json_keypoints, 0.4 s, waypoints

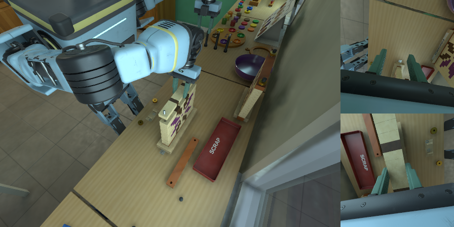R 404 7 278, -1 -20 -98, -100 -1 1, 35. L 329 391 344, 0 0 -100, 100 0 0, 46. Base. Camera 600 -377 733, -31 49 -81, 86 51 -2
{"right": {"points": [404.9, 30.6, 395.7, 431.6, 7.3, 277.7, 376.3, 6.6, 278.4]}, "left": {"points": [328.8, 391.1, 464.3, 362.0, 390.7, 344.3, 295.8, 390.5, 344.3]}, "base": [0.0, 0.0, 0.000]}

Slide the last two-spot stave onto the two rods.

{"right": {"points": [404.9, 30.2, 389.8, 427.4, 6.7, 272.1, 381.8, 6.6, 272.2]}, "left": {"points": [330.0, 390.0, 464.1, 362.4, 390.5, 343.9, 296.2, 390.7, 344.3]}, "base": [0.2, 0.0, 0.000]}
